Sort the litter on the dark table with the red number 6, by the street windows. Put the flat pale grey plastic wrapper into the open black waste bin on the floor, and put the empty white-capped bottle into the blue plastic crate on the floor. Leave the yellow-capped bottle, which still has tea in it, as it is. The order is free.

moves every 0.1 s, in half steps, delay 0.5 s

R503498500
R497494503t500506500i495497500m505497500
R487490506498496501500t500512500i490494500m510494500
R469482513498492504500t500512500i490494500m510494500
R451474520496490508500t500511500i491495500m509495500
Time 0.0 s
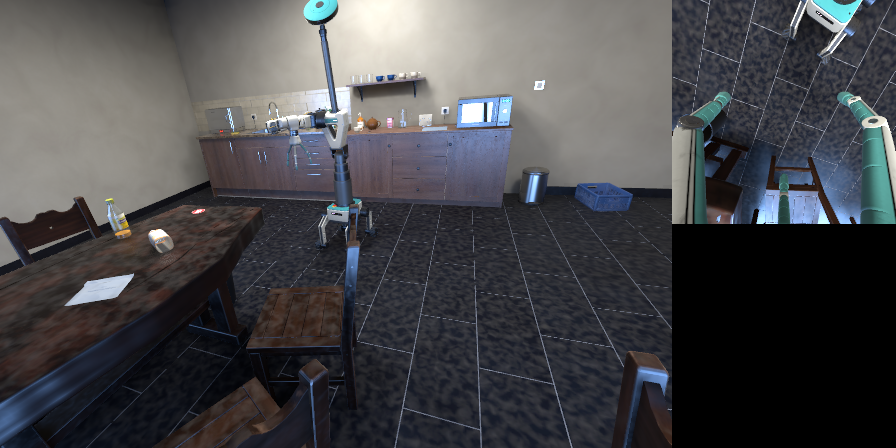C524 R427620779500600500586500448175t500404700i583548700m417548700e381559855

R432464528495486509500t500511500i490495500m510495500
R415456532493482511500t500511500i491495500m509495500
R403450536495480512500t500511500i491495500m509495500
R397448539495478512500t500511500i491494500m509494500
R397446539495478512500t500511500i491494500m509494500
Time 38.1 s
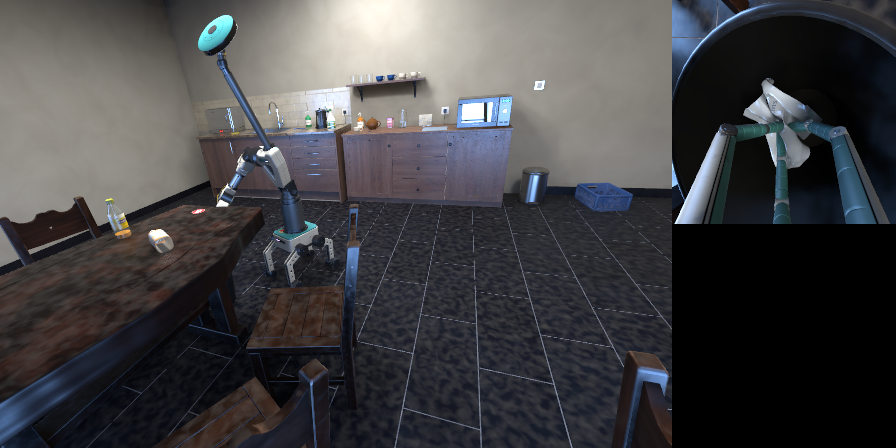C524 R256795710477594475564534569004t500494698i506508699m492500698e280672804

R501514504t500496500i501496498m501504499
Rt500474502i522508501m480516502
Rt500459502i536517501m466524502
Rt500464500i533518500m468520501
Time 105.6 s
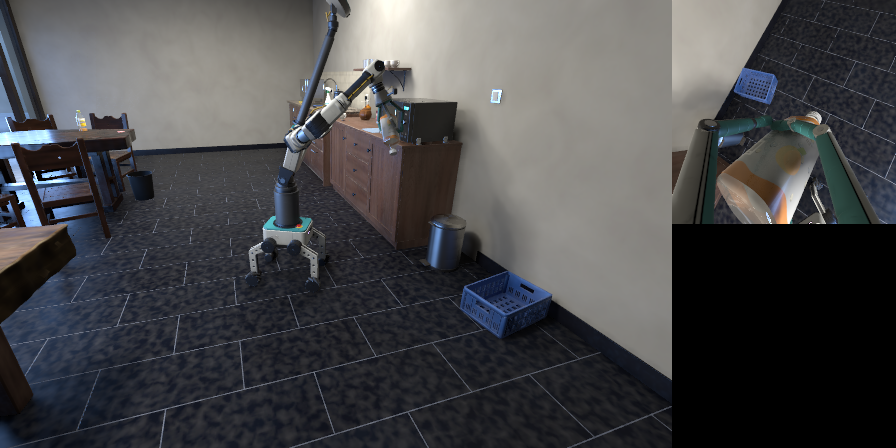C524 R574564668543588481411537473060t500472698i498487697m443536699e482551642

Rt500494502i496510502m509491501 B503495503
Rt500492502i498512503m506492501 B503494503
B504493504
Rt500503499i489505496m516488500 B505493505
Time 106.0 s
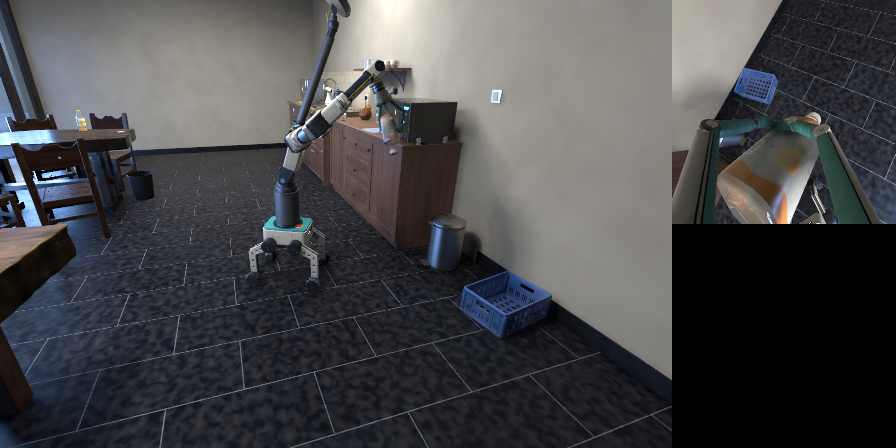C524 R575564668543588481411537472058t500477697i496485695m444536699e482551642

Rt500511497i480498491m526484499 B505493505
Rt500512497i478497490m528482499 B505492505
B505492505
Rt500498500i491507498m515487500 B506491506
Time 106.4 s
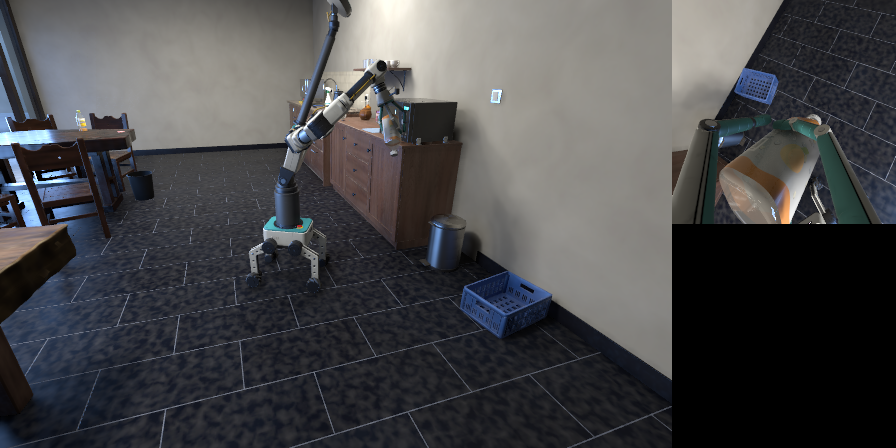C524 R576564666543588481412537472060t500470699i499490698m442536699e484551641

Rt500492502i498512503m506492501 B506491506
B506491506
Rt500498501i494509500m510491500 B506491506
Rt500508498i484501493m521486499 B506490506
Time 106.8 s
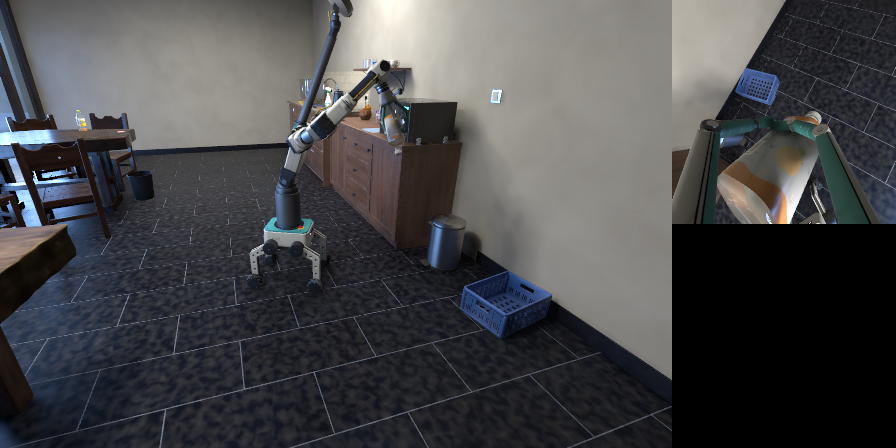C524 R580564665543588482412537470058t500476697i495484695m445536699e488551638

Rt500513497i478497490m528483499 B506490506
B506491506
Rt500503499i484504495m522485500 B506492506
Rt500494501i496510501m509491500 B505492505
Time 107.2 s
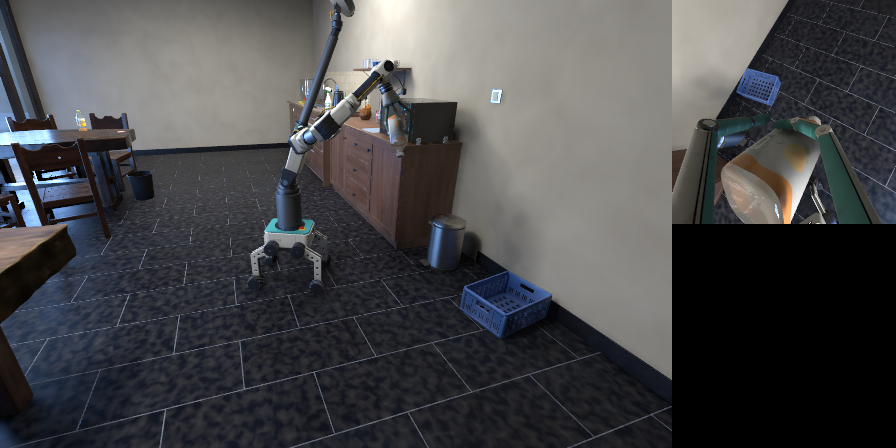C524 R584564664544588483413537469060t500469699i500490699m441535700e492551635

Rt500492502i498512502m506492501 B505492505
Ri497511502 B505493505
Rt500503499i489505497m515489500 B505493504
Rt500511497i480498491m526484499 B504494504
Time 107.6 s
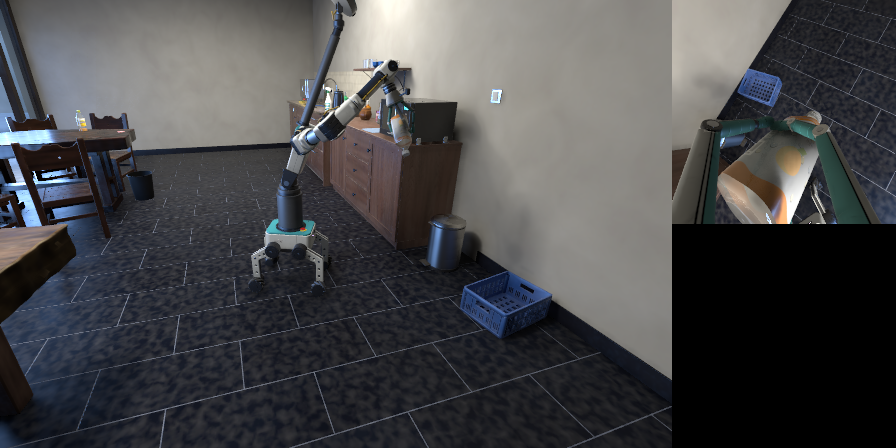C524 R588564662544588484413537467058t500477697i495485695m445536699e497551632

Rt500512497i478497490m528483499 B503495503
B502496503
Rt500498501i490507499m516488501 B502496502
Rt500492502i498511503m506492501 B502497502
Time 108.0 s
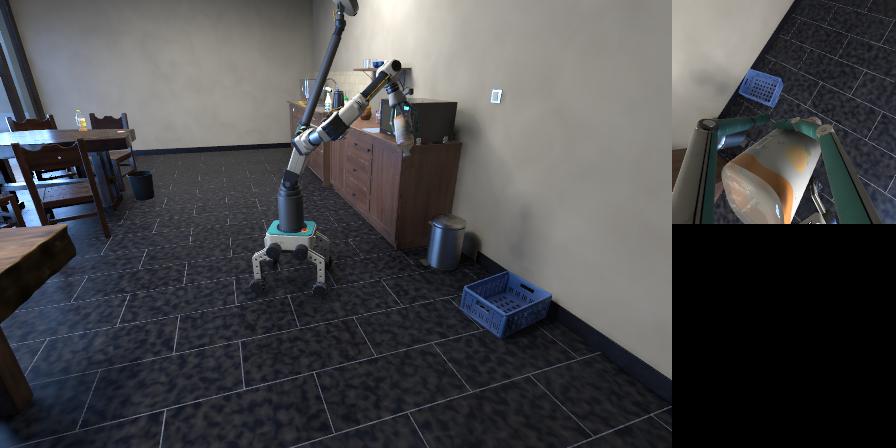C524 R591564662544588484414537466060t500469699i500491698m441535699e501551630

Ri498511502 B502498501
Rt500501500i491507498m515488500
Rt500510497i481499491m525484499
Rt500512497i478497490m528483499 B500499501
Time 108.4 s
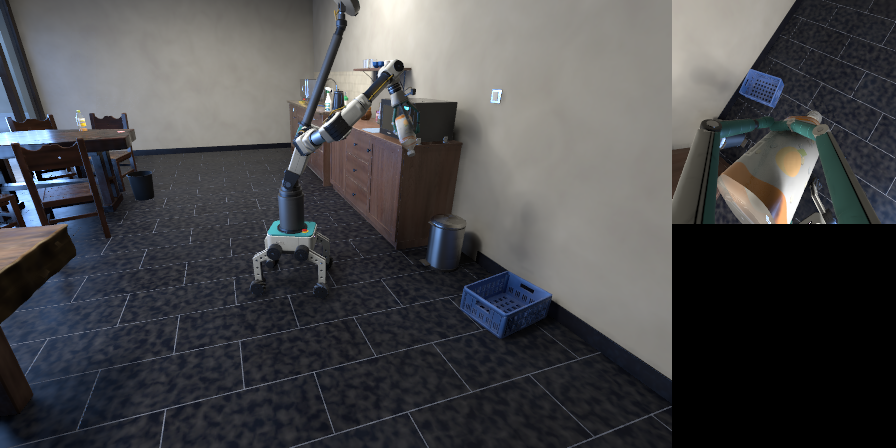C524 R593564661544588485414537465058t500477697i495485695m445536699e503551628

Rt500507498i480501492 B501498502
Rt500500501i488506498m518486500 B502497502
Rt500492502i498512503m506492500 B502496502
B503496503
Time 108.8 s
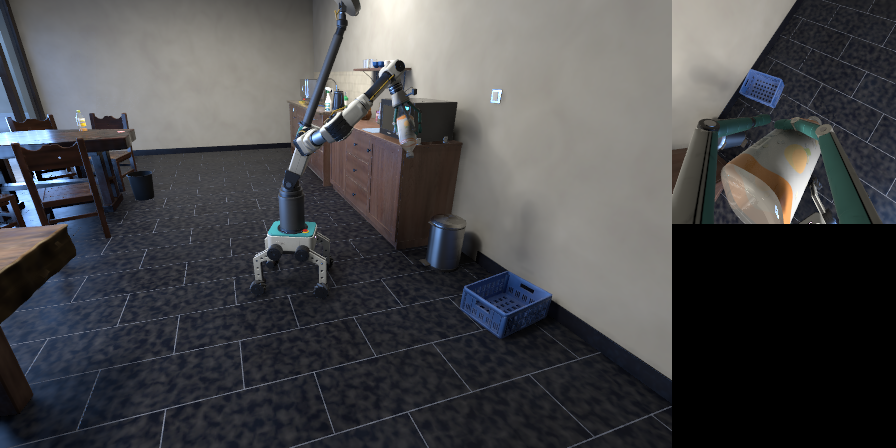C524 R594564660544588485414537465058t500473698i499489697m442535699e504551627

Rt500499500i492508499m512489500 B503495503
Rt500509498i482500493m523485500 B504494503
Rt500512497i478497490m528483499 B504493504
B505493505
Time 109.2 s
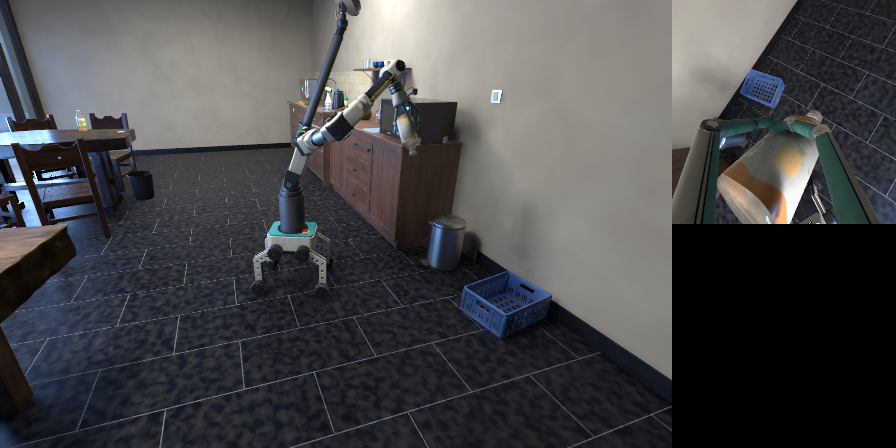C524 R595564661544588485414537465058t500475698i496485695m445536699e505551627

Rt500501500i488506497m518486500 B505492505
Rt500492502i499512503m506492501 B505492505
Ri499512502 B505492506
Rt500495501i496510501m508492501 B506491506
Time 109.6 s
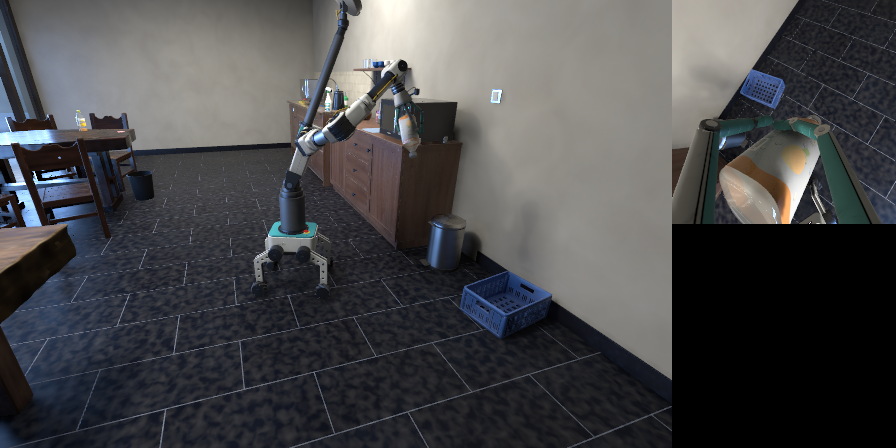C524 R597564660545588485415537464058t500476697i497486696m443535699e507551625

Rt500506499i485502495m519487500 B506491506
Rt500513497i477496490m528483499 B506491506
Rt500511497i478497490 B506491506
Rt500505498i483502493m525484499 B506490506
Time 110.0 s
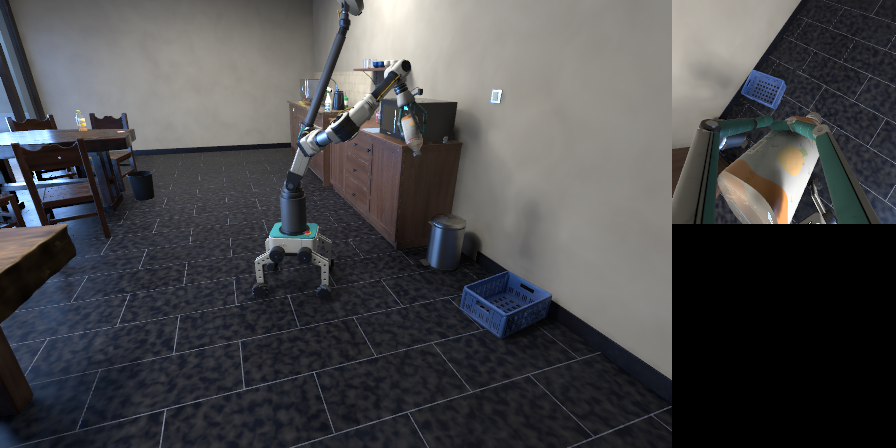C524 R600564658545588486415537463059t500472698i498488697m443536699e511551623

Rt500495501i494509500m512490500 B506490506
Rt500492502i499512502m506492500 B506491506
Rm507492500 B506492506
Rt500501500i491506499m513489501 B506492505
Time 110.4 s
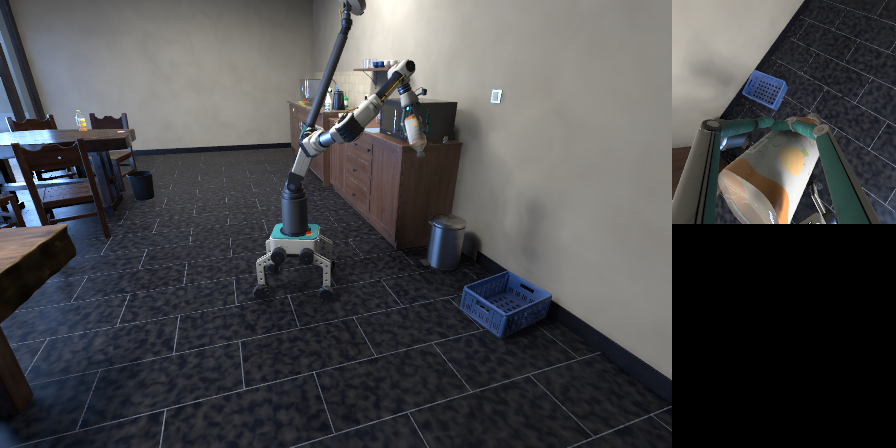C524 R604564658545588487416537461057t500477697i496485695m444535700e516551621

Rt500509498i481499493m524485500 B505492505
Rt500512497i478496490m528483499 B505492505
B504493504
Rt500500499i488506497m518487500 B504494504
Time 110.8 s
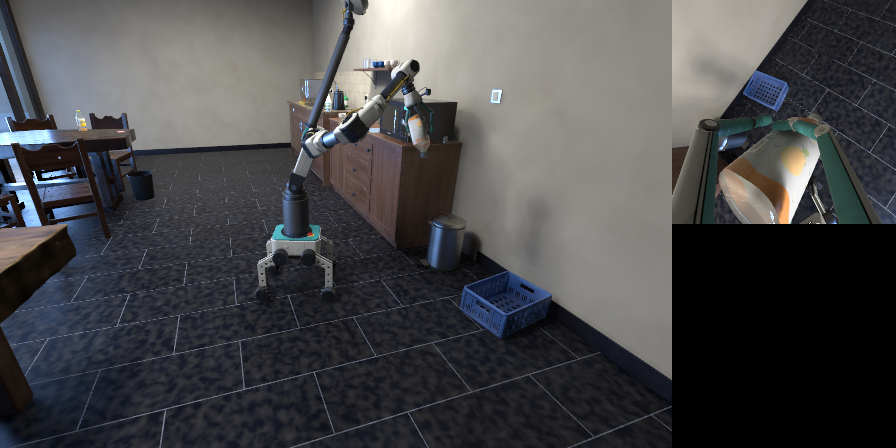C524 R608564656545588488416537460059t500471698i499489697m442535699e520551618

Rt500492502i498512503m507493501 B503495504
B503495503
Rt500499500i493508499m513489500 B503496502
Rt500509497i482499492m523485499 B502497502
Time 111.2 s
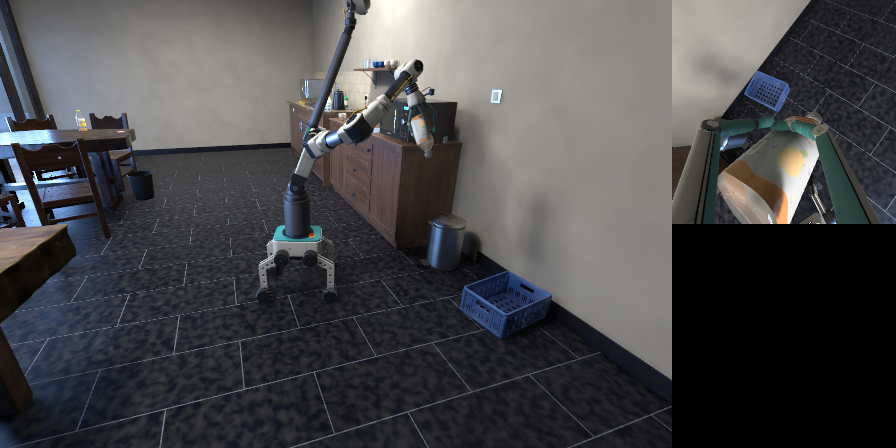C524 R612564656546588488417537458058t500477697i495485695m444535699e525551616

Rt500512497i478497490m528483499 B501498502
hold
Rt500500501i488506497m518487500
Rt500492502i498511502m506492500 B501499500
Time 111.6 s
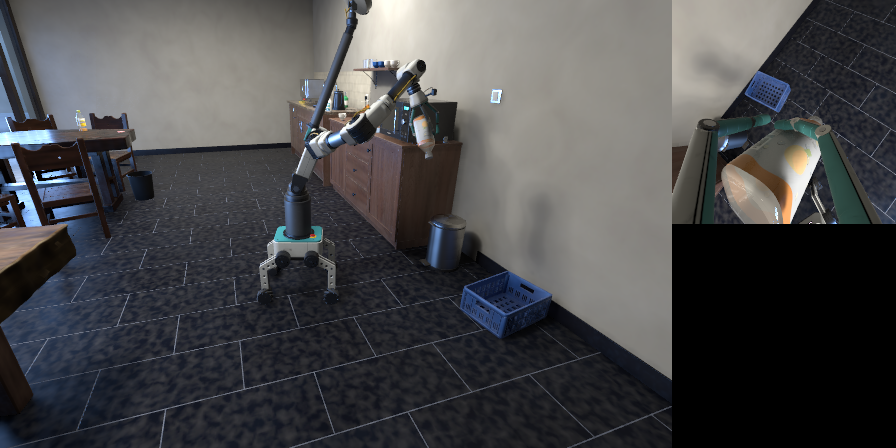C524 R614564655546588489417537457059t500470699i500491699m442535700e527551615

hold
Rt500499500i493508499m512489500 B502498501
Rt500509498i482500493m523485500 B502497502
Rt500512497i478497490m528483499 B502495503
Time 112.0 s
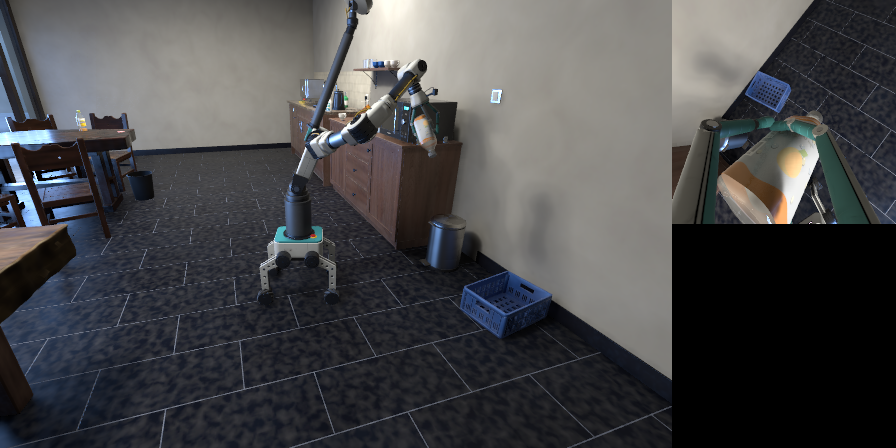C524 R615564655546588489418537457057t500477697i495485695m445536699e529551614

Ri480499492 B503495503
Rt500500501i489506497m518487500 B504495504
Rt500492502i499512503m506493501 B504494504
B504493504
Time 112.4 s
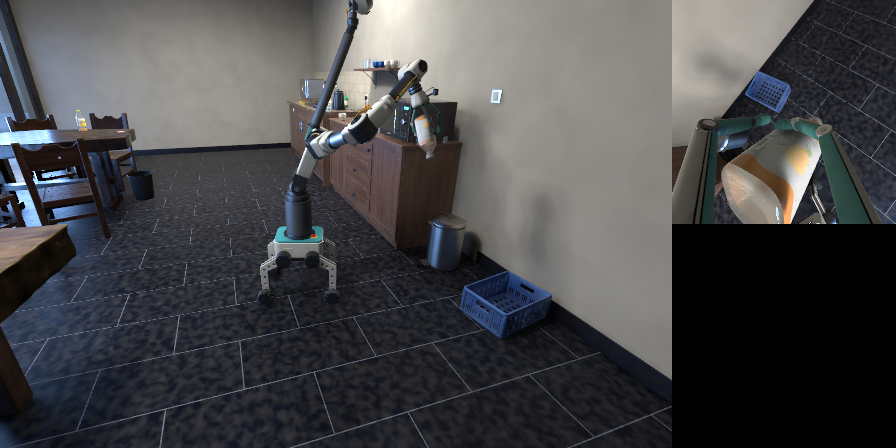C524 R615564655546588489418537457058t500472698i499489697m442534699e529551614

Rt500498500i493508499m513490500 B505493504
Rt500509497i482499492m523485499 B505493505
Rt500512497i478496490m528483499 B505492506
B505491506
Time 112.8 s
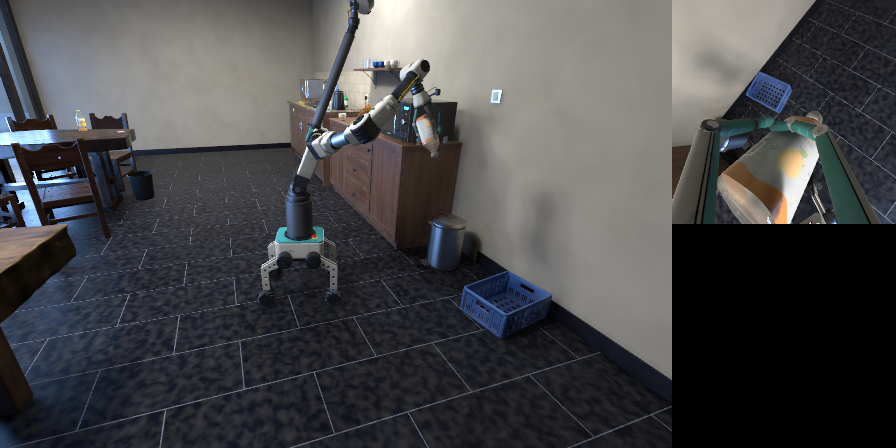C524 R618564654546588489418537456058t500475698i495485695m444535699e531551612

Rt500500501i488506497m518488500 B506491506
Rt500492502i498512502m506493500 B506491506
B506491506
Rt500499500i492508499m512490500 B506490506
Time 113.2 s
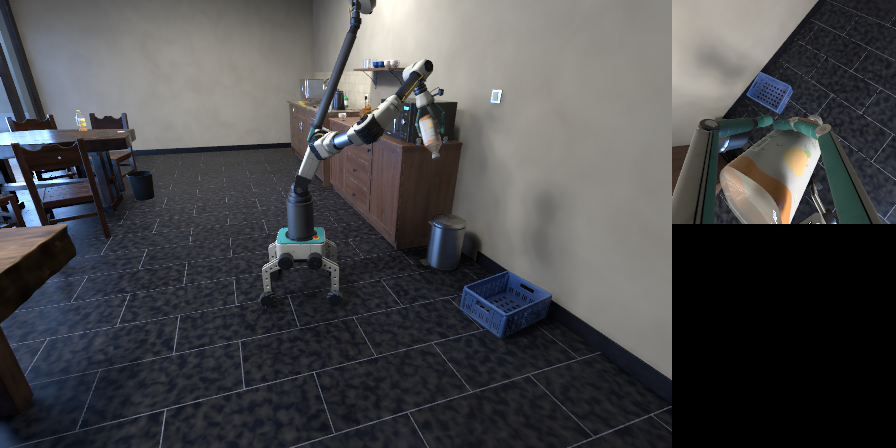C524 R621564654546588490419537455057t500476697i497486695m443534699e535551611

Rt500509498i482499493m523485500 B506490506
Rt500512497i478496491m528483499 B506491506
Ri480499492 B506491506
Rt500499500i489506497m519488500 B506491505
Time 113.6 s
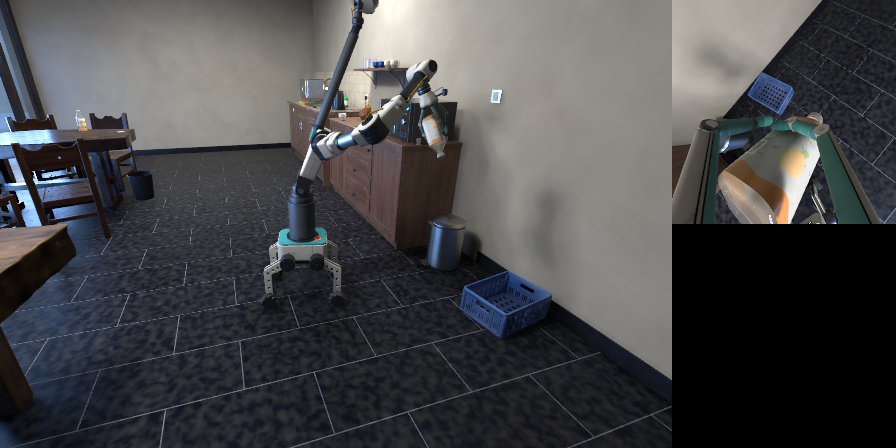C524 R625564653546588491420537454059t500472698i498488696m443535699e540551609

Rt500492502i499512503m507493501 B506491505
B505492505
Rt500499500i493508499m513490500 B505492505
Rt500509497i482499492m523485499 B505493505
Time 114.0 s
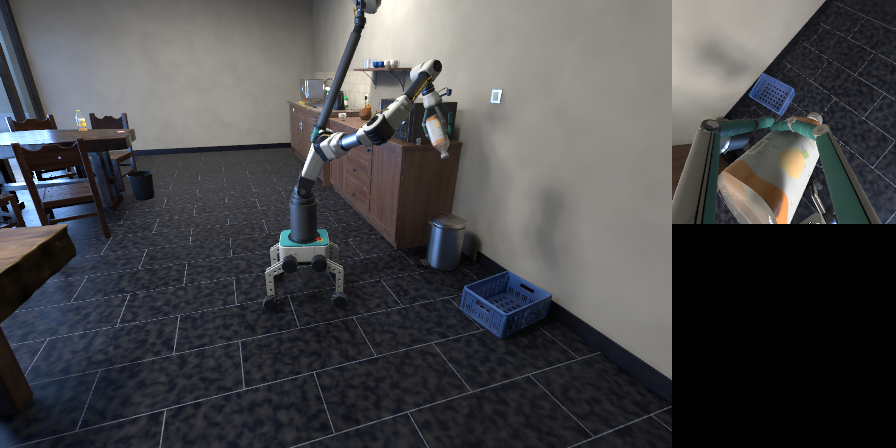C524 R629564652546588492420537452057t500477697i495485695m444535699e545551606

Rt500512497i478496490m528483499 B504493505
B504494504
Rt500500501i488505497m518488500 B504495503
Rt500492502i498511502m506494500 B503496503
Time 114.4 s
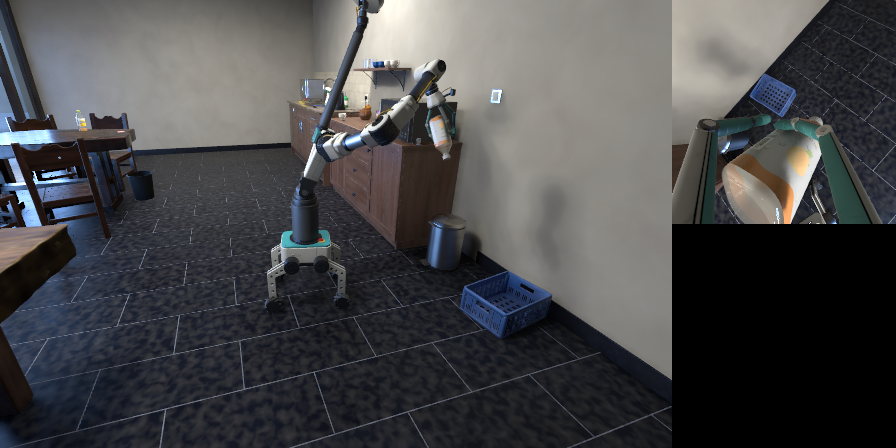C524 R633564652546588492421537451059t500470699i500491699m442534700e549551604

B502496503
Rt500499500i492508499m512490500 B502497502
Rt500509498i483500493m523485500 B502498501
Rt500512497i479497490m527483499 B501498501
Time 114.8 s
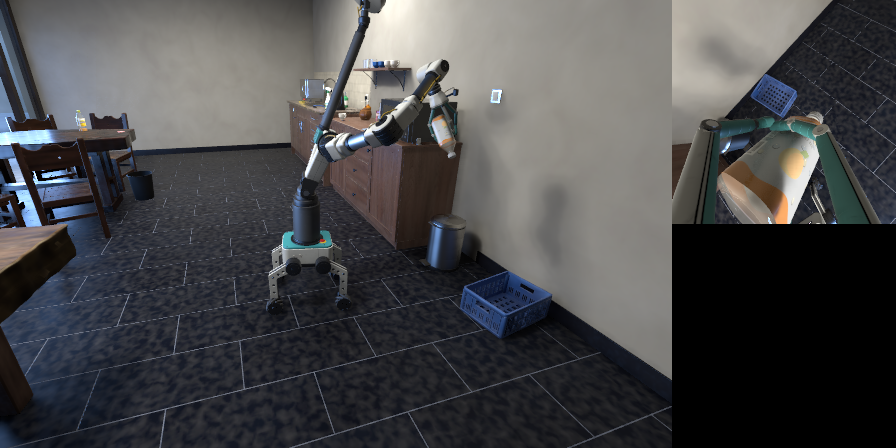C524 R635564652547588493422537450057t500477697i495485695m445535699e553551603

Ri480499492
Rt500501500i486504497m521486500
Rt500492502i497511502m508493500
Rt500492502i498511502m507494500 B501499501
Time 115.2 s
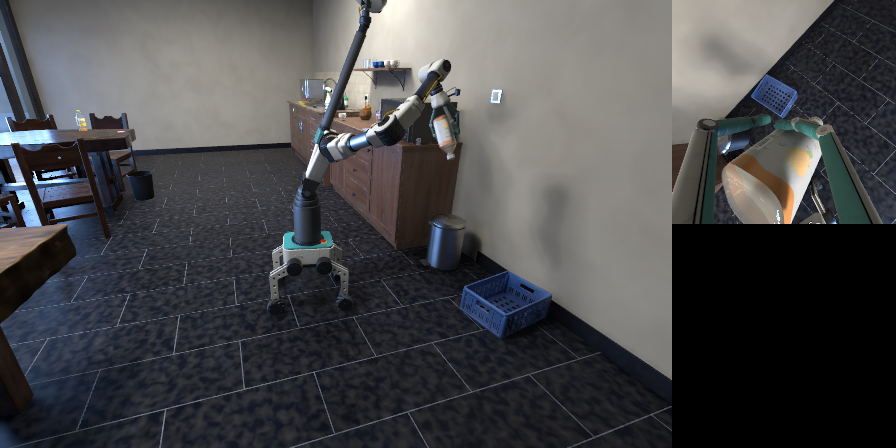C524 R637564651547588493422537449058t500472698i499490697m442534699e555551602

Rt500497501i495509500m511491501 B502497502
Rt500507498i484501494m521486500 B502496502
Rt500512497i479497491m527483500 B503496503
Rm527484499 B503495503
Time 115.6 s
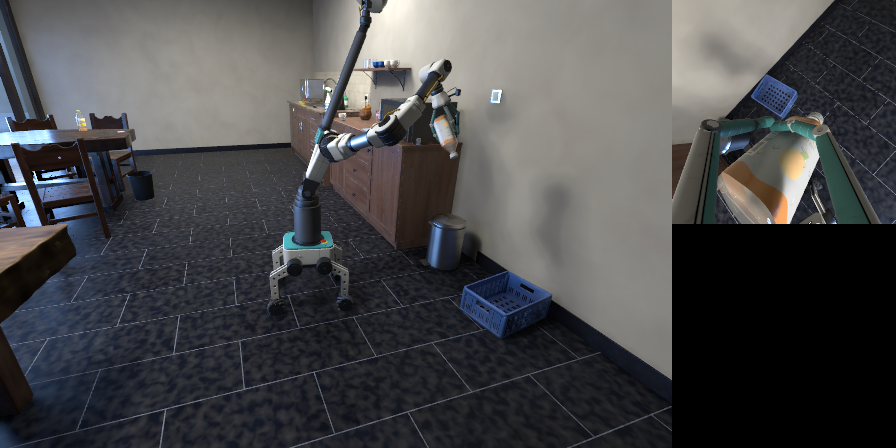C524 R637564651547588493422537449058t500476697i495485695m444535699e556551602

B503495503
Rt500497501i492508499m514490500 B504494504
Rt500492502i499511502m506493500 B505493504
B505493505
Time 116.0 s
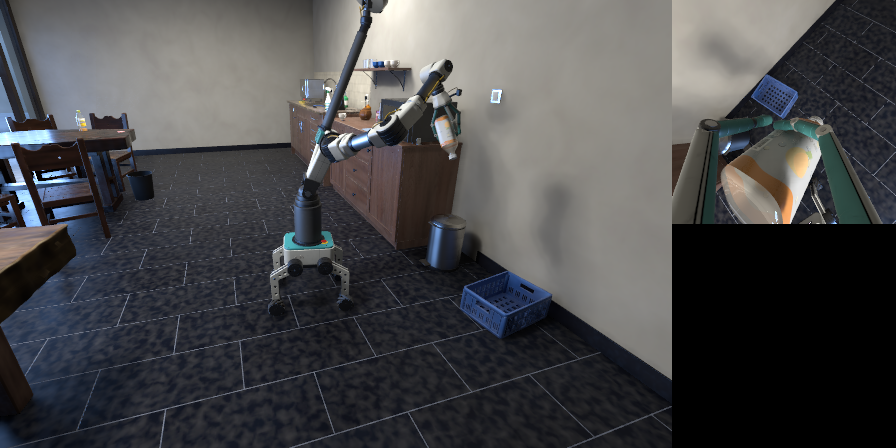C524 R639564651546588493422537449057t500475697i497487696m443534699e557551601

Rt500501500i490506498m515489501 B505493505
Rt500511497i480498492m526485500 B505492505
Rt500512497i478497491m527484499 B505491505
Rt500507498i481500492 B505491506
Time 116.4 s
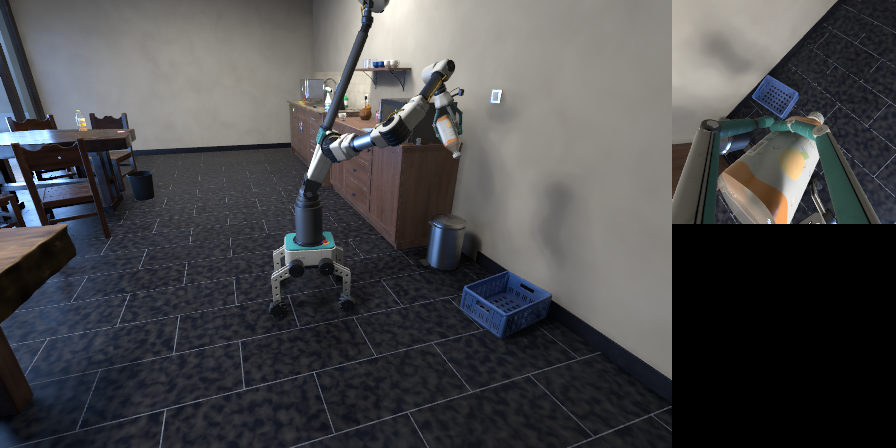C524 R641564651547588494423537448058t500475697i496486695m444535699e560551600

Rt500497501i492507499m514489500 B506491506
Rt500491502i498511502m506494500 B506491506
B506491506
Rt500501499i489506497m515489500 B506491506
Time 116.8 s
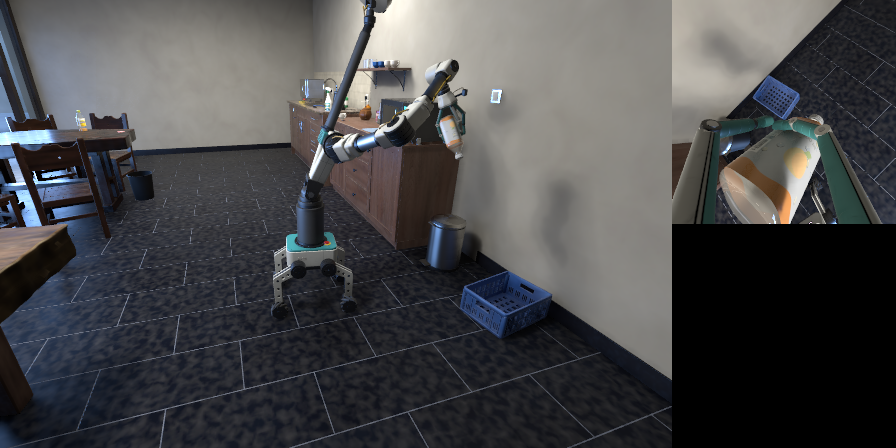C524 R645564651547588495424537447056t500477697i496486696m444534700e564551599

Rt500512497i480498491m526484499 B506490506
Rt500512497i479497490m527484499 B506490506
B506491506
Rt500501500i487504497m521486500 B506491506
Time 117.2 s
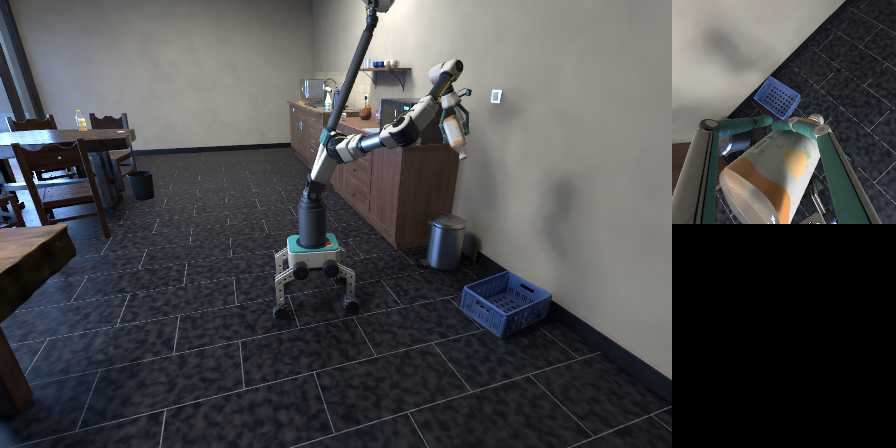C524 R649564650547588495425537446059t500471698i498489697m443534699e569551597

Rt500492502i498510502m508493500 B506491506
Rt500491503i499511503m507494501 B506491506
Rt500496501i495508500m511491500 B506492505
Rt500507498i484501494m521487500 B505492505
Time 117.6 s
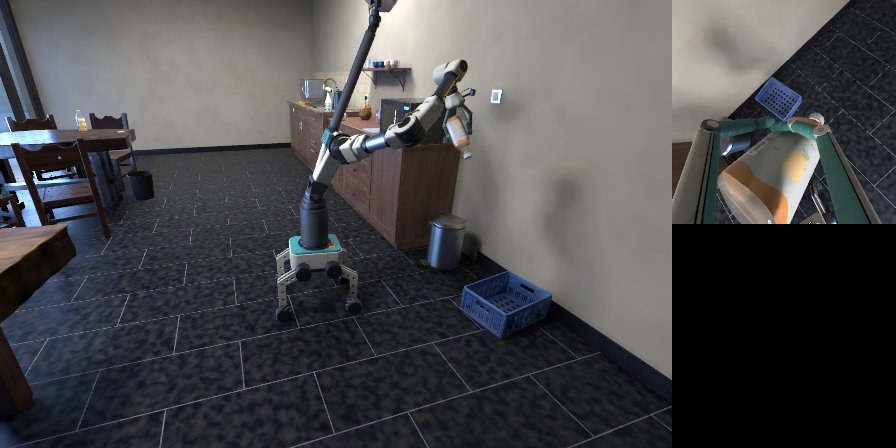C524 R653564650547588496426537444056t500477696i495485694m444534699e574551596

Rt500513496i478496490m527483499 B504493505
Ri480498491m527484499 B504493505
Rt500505499 B504494504
Rt500497501i493508499m514490500 B504494503
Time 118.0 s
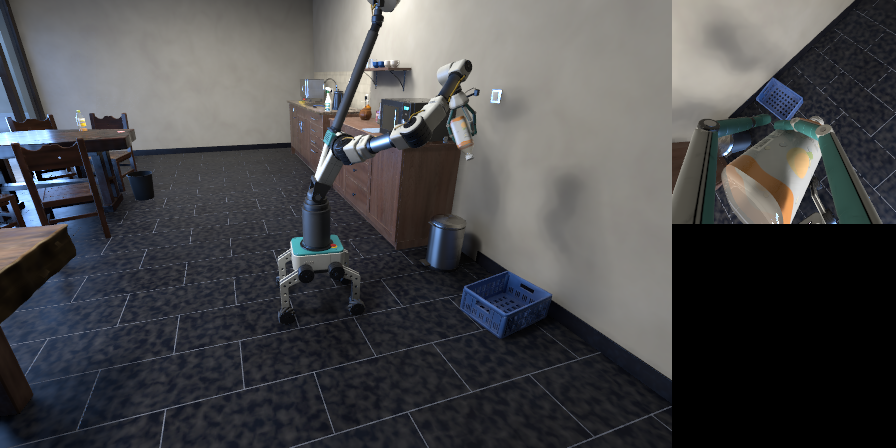C524 R657564650547588497427537443059t500470699i500491698m442534699e579551594

Rt500491503i499511503m506494501 B504495503
Rt500492502 B503496503
Rt500501500i490505498m515489500 B502496502
Rt500511497i480497491m526484499 B502497502
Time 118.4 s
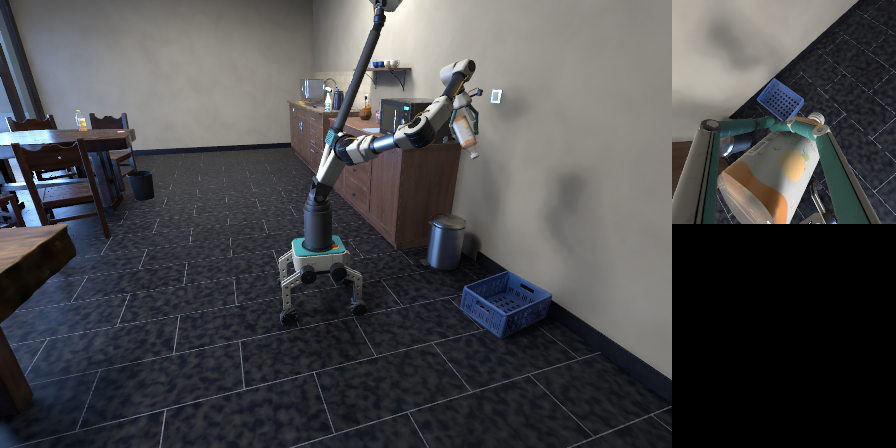C524 R660564650547588498427537442057t500477696i495485694m445534699e583551593

Rt500512497i479496490m527484499 B502498502
Ri481500492
Rt500501499i487505496m520487499 B500499500
Rt500492502i498510502m508494500
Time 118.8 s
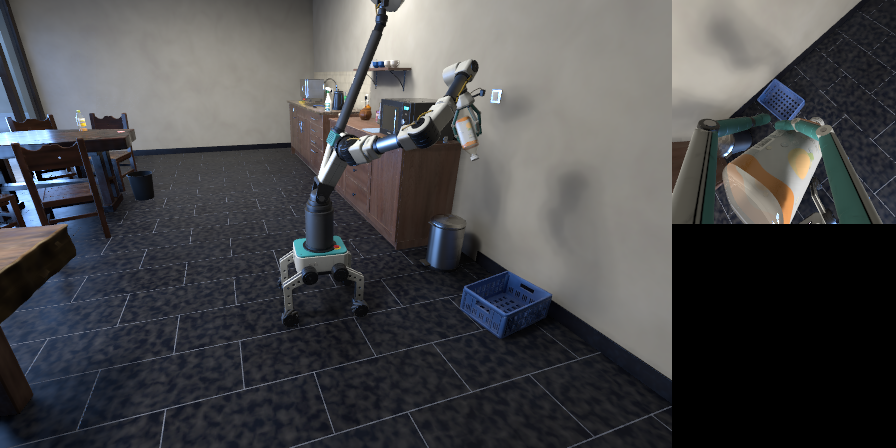C524 R662564650547588498428537442059t500469699i500491698m442534700e586551592

Rt500492502i499511503m507494500 B501499501
Ri497510502 B501498502
Rt500505499i486502495m518488500 B502497502
Rt500513497i478496490m527484499 B502496502
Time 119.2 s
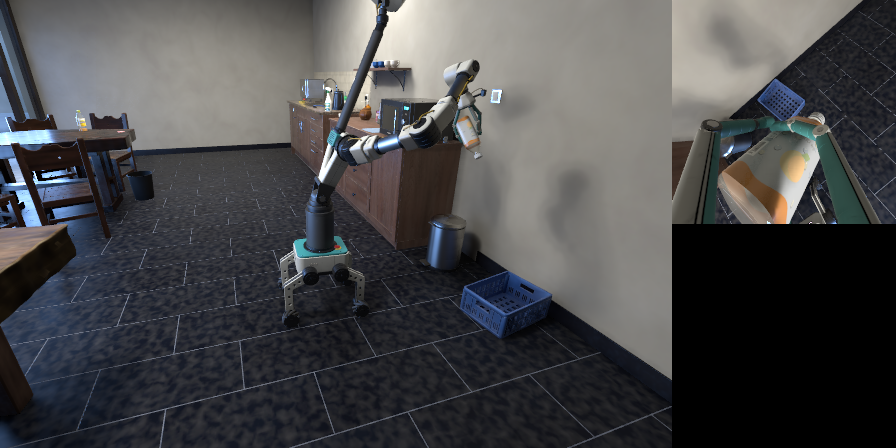C524 R663564650547588498428537441056t500477697i495485695m445534700e587551592

B503495503
Ri482501493 B503494504
Rt500499500i490506498m518488500 B504494504
Rt500491502i499511503m507494501 B505494504
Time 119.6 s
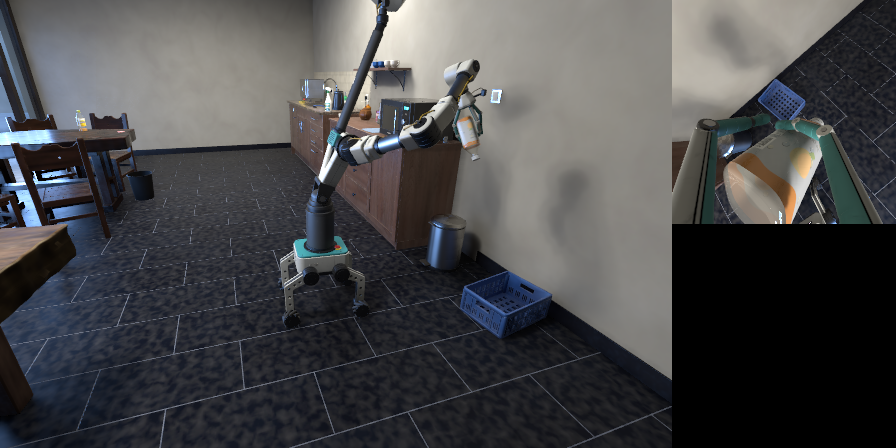C524 R664564650547588498428537441058t500470699i500492698m442534699e588551592

B505493504
Rt500498500i493507499m513491500 B505492505
Rt500509497i483499492m523486499 B505491506
Rt500512497i479496490m527484499 B506491506
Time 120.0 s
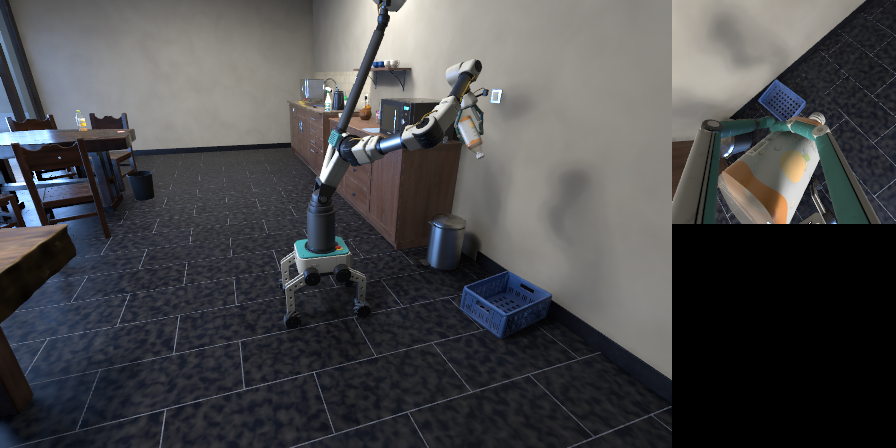C524 R666564650547588499429537440056t500477697i494485695m445534699e590551591

Rm526484499 B506491506
Rt500504499i484502494m524485499 B506491506
Rt500495501i495509500m511491500 B506491506
Rt500491502i499511502m506494500 B506491506
